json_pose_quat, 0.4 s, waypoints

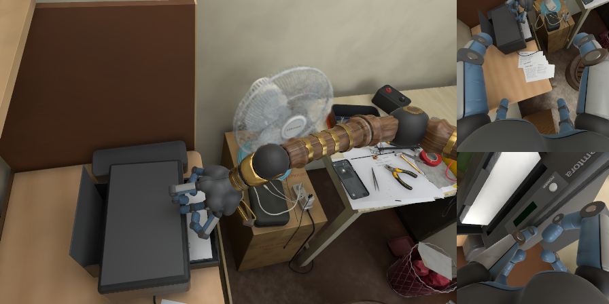R 882 88 918, 53 46 -71, 54 46 71, 14, tips 0 1 178, 34 0 132, 0 35 132, -34 0 132. L 504 457 1238, 40 -53 -75, -46 -82 34, 195, tips 0 110 179, 110 0 179, 0 -110 179, -110 0 179. Camera 656 358 1663, 25 -54 -80, -84 -53 9
{"right": {"position": [0.882, 0.088, 0.918], "rotation": [0.157, 0.383, 0.841, 0.348], "gripper": 0.014, "thumb": [0.000, 0.001, 0.178], "index": [0.034, 0.000, 0.132], "middle": [0.000, 0.035, 0.132], "ring": [-0.034, 0.000, 0.132]}, "left": {"position": [0.504, 0.457, 1.238], "rotation": [0.236, 0.916, -0.182, 0.267], "gripper": 0.195, "thumb": [0.000, 0.110, 0.179], "index": [0.110, 0.000, 0.179], "middle": [0.000, -0.110, 0.179], "ring": [-0.110, 0.000, 0.179]}}

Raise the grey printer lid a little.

{"right": {"position": [0.888, 0.093, 0.924], "rotation": [0.158, 0.384, 0.840, 0.348], "gripper": 0.017, "thumb": [0.000, -0.002, 0.179], "index": [0.034, 0.000, 0.133]}, "left": {"position": [0.506, 0.458, 1.237], "rotation": [0.236, 0.916, -0.183, 0.266]}}
